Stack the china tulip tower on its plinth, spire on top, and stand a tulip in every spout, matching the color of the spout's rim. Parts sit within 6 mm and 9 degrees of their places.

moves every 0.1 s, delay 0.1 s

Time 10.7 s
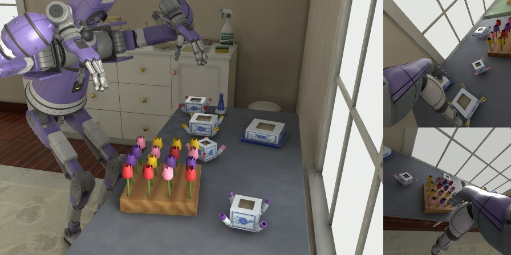C523 R426581524500600500578500437096t515488623i521606624m504606625r487607622e343569520 L501579594500600500422500563096t515512623i521394624m504394625r487393622e496563677

hold
R500498500 L500498500
R500494500e502499500 L500494500e501500497
R500489501e503495500 L499489500e501499495
R500485501e503492501 L499485500e500496495
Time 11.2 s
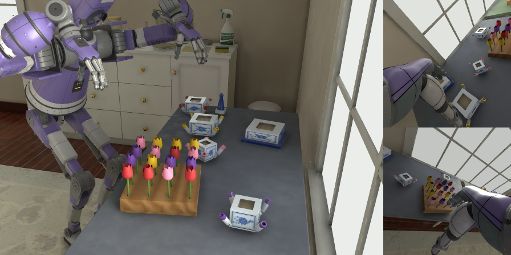C523 R426579524500600500578500437096t515488623i521606624m504606625r487607622e344569520 L501577594500600500422500563096t515512623i521394624m504394625r487393622e496563676

R499480500e506490501 L500480501e500493493
R499481500e505491501 L500481500e500492495
R500484500e502488501 L500484500e499491496
R501484500e501486501 L500484500e498489498
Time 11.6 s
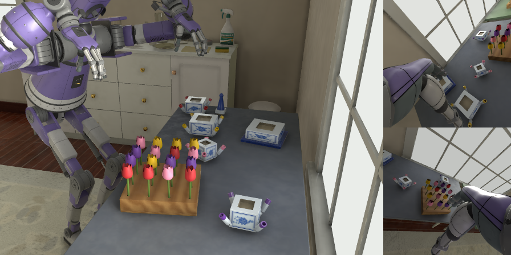C523 R425571524500600500578500437096t515488623i521606624m504606625r487607622e346565520 L501569594500600500422500563096t515512623i521394624m504394625r487393622e496560674

R500481500e501484501 L500481500500500499500e498486497
R500482500e501485501 L500482500e498487498
R500483500e501486501 L500484500e498488498
R500482500499500499500e500484502 L500482500e498486499
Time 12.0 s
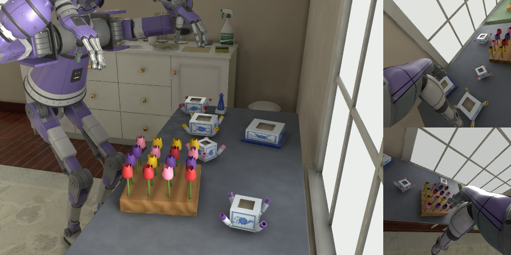C523 R425564524500600500578500437096t515488623i521606624m504606625r487607622e346558520 L501562594501600500422501563096t515512623i521394624m504394625r487393622e495555672

R500478500e500481502 L500477500e498481497
R500479500500500500500e501482501 L500479500e497483497
R500479500e502481501 L500479500e497483497
R500478500e501479502 L500478500e497482498
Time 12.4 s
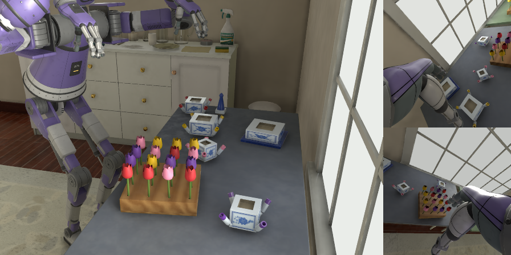C523 R425555524501600500578499437096t515488623i521606624m504606625r487607622e347551521 L501553594501600500422501563096t515512623i521394624m504394625r487393622e494548671

R500476500e500478502 L500477500e497480499
R500477500e500478502 L500477500e497480499
R500477500e499478502 L500477500e497480499
R500480500e499480502 L500479500e497482499
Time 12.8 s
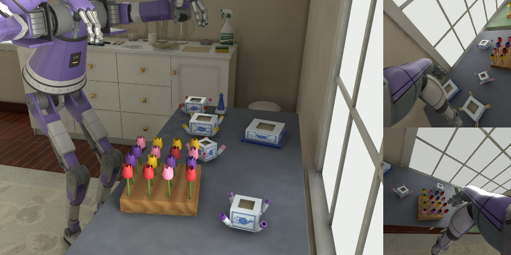C523 R425545524501600500578499437096t515488623i521606624m504606625r487607622e347541522 L501543594501600500423501563096t515512623i521394624m504394625r487393622e493539670

R500479500e499481502 L499479500e497483499
R500480500e499481503 L499480500499500500500e497483499
R500480500e499481503 L500480500e496483500
R500479501499500499500e497479504 L500479500e495480500
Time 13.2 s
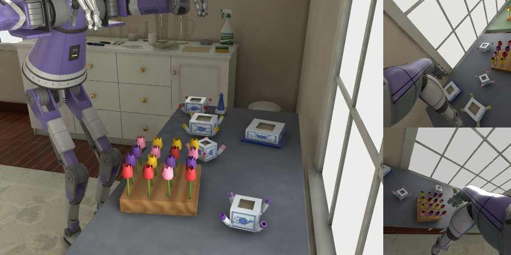C523 R425536524501600500578499437096t515488623i521606624m504606625r487607622e347533523 L500534594501600499423501563096t515512623i521394624m504394625r487393622e492532670

R500478501e496476504 L500478500e494478500
R499480500500500500500e497477504 L500480500e494480500
R500481500e498479505 L500481500e494483499
R501483500e497479505 L500483500e493484499
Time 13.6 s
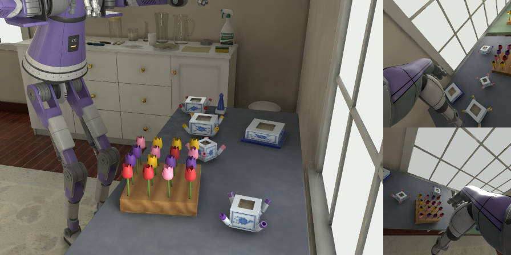C523 R425527524501600499578498437096t515488623i521606624m504606625r487607622e346523524 L500525594501600499423501563096t515512623i521394624m504394625r487393622e489523670

R501487499e495480506 L501487500e492485501
R500494499501500501500e496487505 L501495499501500500500e493492500
R501499499e499494503 L501500499e496499497
R501502499 L501503499501500501500
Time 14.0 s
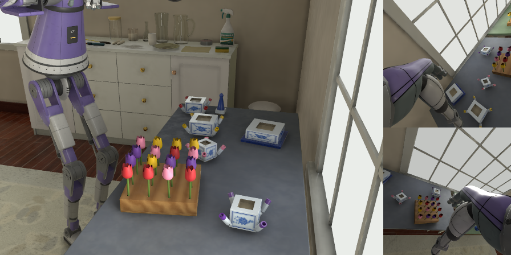C523 R425522524501600500578500437096t515488623i521606624m504606625r487607622e344516527 L501521594501600500422501563096t515512623i521394624m504394625r487393622e486518670

hold
hold
hold
hold
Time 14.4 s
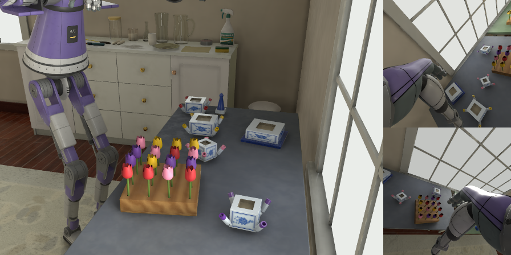C523 R426523524500600500578500437096t515488623i521606624m504606625r487607622e344516527 L501521594500600500422500563096t515512623i521394624m504394625r487393622e486519669

B502499500
B506496501
B511492503
B517488504
